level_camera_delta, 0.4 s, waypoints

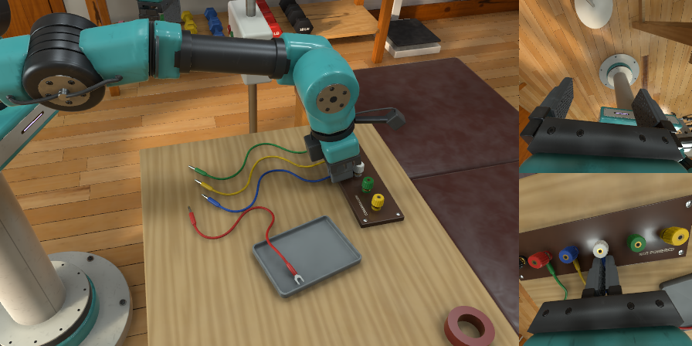R 140 538 583, 23 97 5, 21 0 -98, 5. L -211 425 929, 0 100 0, -23 0 -97, 94. Camera 562, 0 68 73, 100 1 0

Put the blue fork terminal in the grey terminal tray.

R482499496500500500495
